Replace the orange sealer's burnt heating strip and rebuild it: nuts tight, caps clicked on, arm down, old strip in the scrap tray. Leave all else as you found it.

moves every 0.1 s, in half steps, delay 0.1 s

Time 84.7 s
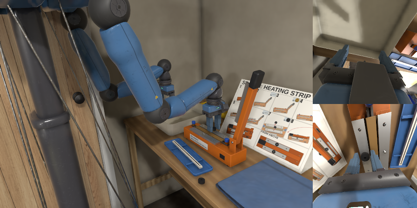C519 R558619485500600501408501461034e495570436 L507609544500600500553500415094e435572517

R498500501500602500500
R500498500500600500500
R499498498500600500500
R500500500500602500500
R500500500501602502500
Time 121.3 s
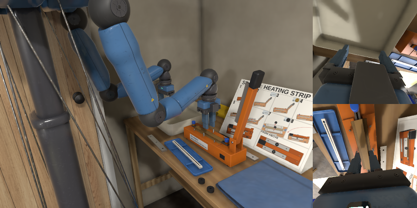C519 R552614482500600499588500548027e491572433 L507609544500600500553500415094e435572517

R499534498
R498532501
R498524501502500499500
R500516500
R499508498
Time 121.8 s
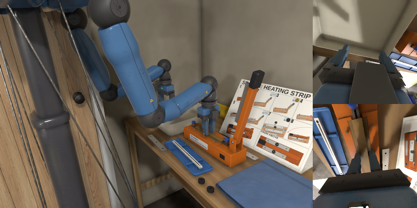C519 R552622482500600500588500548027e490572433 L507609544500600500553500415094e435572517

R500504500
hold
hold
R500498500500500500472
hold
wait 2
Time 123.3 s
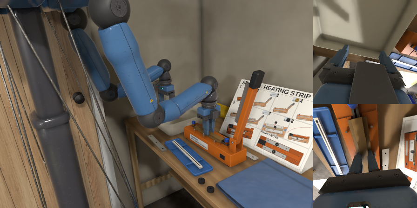C519 R552621482500600500588500548020e490572432 L507609544500600500553500415094e435572517

R501474502
R501480508
R510482530
R519482553
R527486576
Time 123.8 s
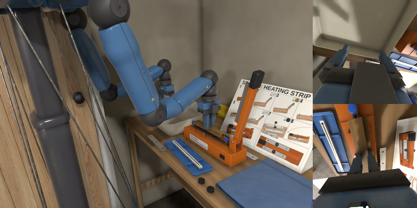C519 R553615484500600500588500548020e492571435 L507609544500600500553500415094e435572517

R532494588
R530508585
R524526570
R516554545
R507576523
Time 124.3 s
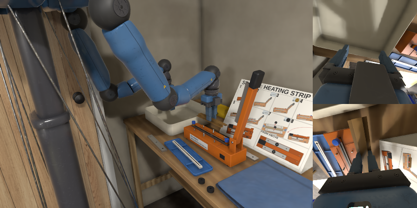C519 R561616506500600499588501548020e504562450 L507609544500600500553500415094e435572517

R502580510
R502572504
R500556500
R499538498
R500520500
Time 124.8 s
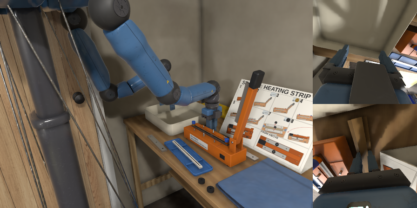C519 R562635509500600500588500548020e507559454 L507609544500600500553500415094e435572517

R500510500500500500514
R500504500500500500508
hold
hold
hold
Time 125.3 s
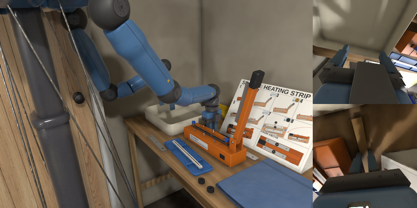C519 R562638509500600500588500548025e507558455 L507609544500600500553500415094e435572517

hold
hold
hold
R499492498
R499484498
R500480500
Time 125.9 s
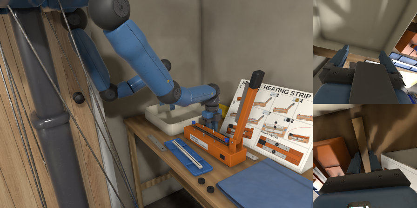C519 R562637509500600500588500548028e507559454 L507609544500600500553500415094e435572517

R500474500
R498456501
R496436500
R491422499
R484418498
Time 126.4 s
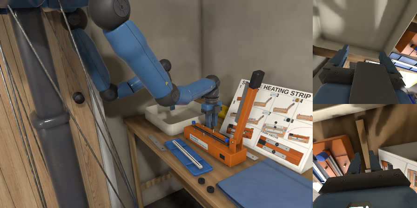C519 R561625509500600500588500548028e505561453 L507609544500600500553500415094e435572517

R461434494
R438458491
R421478491
R416492491
R432500491
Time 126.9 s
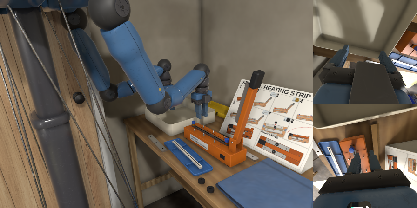C519 R547612507500600500588500548028e497566448 L507609544500600500553500415094e435572517

R455500495
R480500498
hold
R500500500
hold
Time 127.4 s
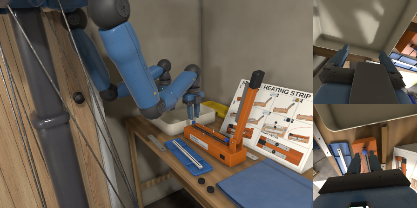C519 R538612506500600500588500548028e491569444 L507609544500600500553500415094e435572517

hold
R498508501
R500518500
R500526500
R500530500
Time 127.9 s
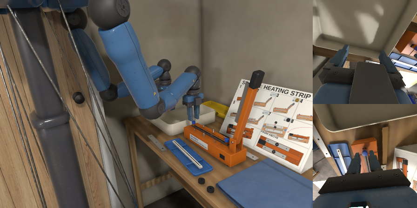C519 R538614506500600500588500548028e491569444 L507609544500600500553500415094e435572517

R499524498
R499512498
R500504500
hold
hold
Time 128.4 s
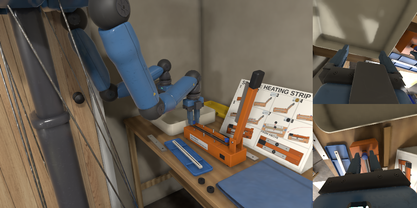C519 R538619506500600500588500548028e490569443 L507609544500600500553500415094e435572517

R500500500500500500472
hold
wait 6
R500496500
R500490500
R500486500
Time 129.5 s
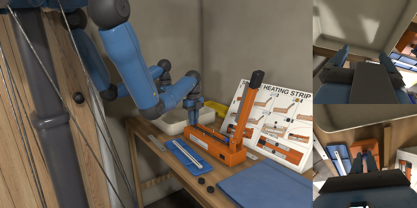C519 R538619506500600500588500548017e490569443 L507609544500600500553500415094e435572517

R499486498
R500484500
R499482498
R500486489
R500492474
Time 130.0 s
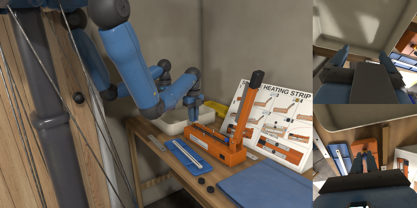C519 R538615506500600500588500548017e490569444 L507609544500600500553500415094e435572517

R500494448
R501494424
R502496406
R503496397
R503498397
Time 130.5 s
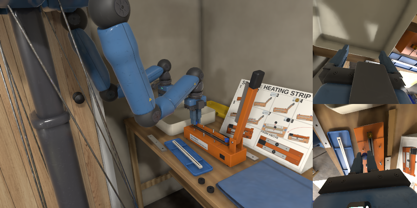C519 R539613490500600500588500548017e485573434 L507609544500600500553500415094e435572517

R503500397
R504502399
R504508399
R503522402
R502536406
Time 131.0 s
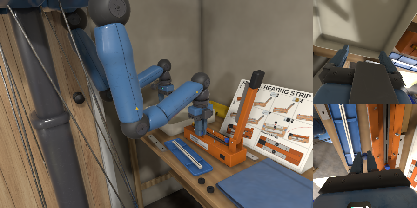C519 R540613462500600501588500548017e475576420 L507609544500600500553500415094e435572517

R504544410
R504550410
R505552412
R504550416
R502550432
